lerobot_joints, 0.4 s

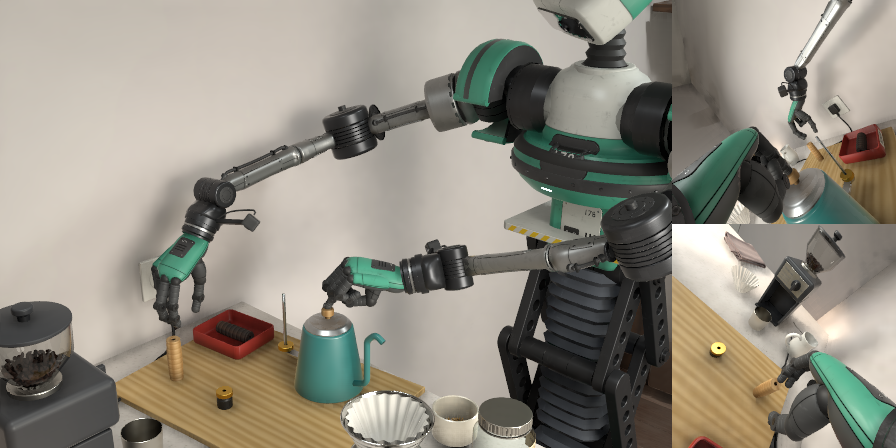R joints 54 56 -58 62 78 -46 -14, 592 -443 132, 1 -5 -100, 98 21 0, 41, tips 15 19 125, 24 75 126, 7 75 125, -10 41 66, -22 39 60. L joints 75 9 -112 94 -24 -42 110, 440 -219 172, 44 -48 -76, -51 56 -65, 0, tips 21 -44 80, 17 -51 125, 6 -44 75, -10 -40 66, -22 -39 60. Torso joints 460. Base. Camera 1292 697 811, -64 -68 -37, -72 69 -1
{"right_j1.pos": 53.9, "right_j2.pos": 56.3, "right_j3.pos": -57.5, "right_j4.pos": 62.2, "right_j5.pos": 78.0, "right_j6.pos": -45.6, "right_j7.pos": -14.3, "right_grip.pos": 43, "right_thumb_x.pos": 14.6, "right_thumb_y.pos": 19.0, "right_thumb_z.pos": 124.6, "right_index_x.pos": 23.6, "right_index_y.pos": 75.1, "right_index_z.pos": 125.9, "right_middle_x.pos": 6.7, "right_middle_y.pos": 75.2, "right_middle_z.pos": 125.2, "right_ring_x.pos": -10.0, "right_ring_y.pos": 40.6, "right_ring_z.pos": 65.6, "right_little_x.pos": -21.5, "right_little_y.pos": 38.7, "right_little_z.pos": 60.0, "left_j1.pos": 74.7, "left_j2.pos": 9.5, "left_j3.pos": -112.0, "left_j4.pos": 93.8, "left_j5.pos": -24.1, "left_j6.pos": -42.4, "left_j7.pos": 109.6, "left_grip.pos": 0, "left_thumb_x.pos": 20.9, "left_thumb_y.pos": -44.0, "left_thumb_z.pos": 80.3, "left_index_x.pos": 16.7, "left_index_y.pos": -50.9, "left_index_z.pos": 125.3, "left_middle_x.pos": 6.1, "left_middle_y.pos": -43.5, "left_middle_z.pos": 74.6, "left_ring_x.pos": -10.2, "left_ring_y.pos": -39.9, "left_ring_z.pos": 66.4, "left_little_x.pos": -22.4, "left_little_y.pos": -39.0, "left_little_z.pos": 59.7, "t1.pos": 459.8, "forward.pos": 0.0, "left.pos": 0.0, "turn_left.pos": 0.0}

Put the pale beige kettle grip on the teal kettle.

{"right_j1.pos": 58.8, "right_j2.pos": 44.6, "right_j3.pos": -55.0, "right_j4.pos": 41.9, "right_j5.pos": 83.3, "right_j6.pos": -47.4, "right_j7.pos": -28.1, "right_grip.pos": 43, "right_thumb_x.pos": 14.7, "right_thumb_y.pos": 18.7, "right_thumb_z.pos": 124.6, "right_index_x.pos": 23.5, "right_index_y.pos": 75.1, "right_index_z.pos": 125.9, "right_middle_x.pos": 6.7, "right_middle_y.pos": 75.3, "right_middle_z.pos": 125.2, "right_ring_x.pos": -10.0, "right_ring_y.pos": 40.7, "right_ring_z.pos": 65.7, "right_little_x.pos": -21.3, "right_little_y.pos": 38.6, "right_little_z.pos": 60.0, "left_j1.pos": 74.2, "left_j2.pos": 9.1, "left_j3.pos": -112.3, "left_j4.pos": 92.8, "left_j5.pos": -24.2, "left_j6.pos": -41.9, "left_j7.pos": 109.7, "left_grip.pos": 0, "left_thumb_x.pos": 21.2, "left_thumb_y.pos": -44.6, "left_thumb_z.pos": 79.8, "left_index_x.pos": 16.7, "left_index_y.pos": -49.7, "left_index_z.pos": 124.3, "left_middle_x.pos": 6.1, "left_middle_y.pos": -43.4, "left_middle_z.pos": 75.1, "left_ring_x.pos": -10.1, "left_ring_y.pos": -39.9, "left_ring_z.pos": 67.1, "left_little_x.pos": -22.5, "left_little_y.pos": -38.8, "left_little_z.pos": 59.2, "t1.pos": 459.6, "forward.pos": -0.2, "left.pos": 0.1, "turn_left.pos": 0.0}
